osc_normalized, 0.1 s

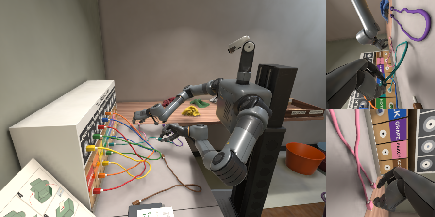R 654 -272 47, 31 -64 -71, 95 25 19, 13, tips 16 26 124, 25 67 125, 6 44 75, -13 40 67. L 473 56 90, 86 27 -44, -43 85 -32, 1, tips 16 -34 123, 25 -60 124, 6 -45 64, -14 -43 56. Base. Camera 481 912 567, -1 -94 -33, -100 1 1

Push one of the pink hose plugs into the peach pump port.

[-0.008, -0.040, -0.005, 0.009, -0.010, -0.083, 0.73, 0.000, 0.000, 0.000, 0.000, 0.000, 0.000, 0.000, 0.000, 0.000, 0.000, 0.000, 0.000, 0.000, 0.000, 0.000, 0.000, 0.000, 0.000, 1.00, 0.000, 0.000, 0.000, 0.000, 0.000, 0.000, 0.000, 0.000, 0.000, 0.000, 0.000, 0.000, 0.000, 0.000, 0.000]
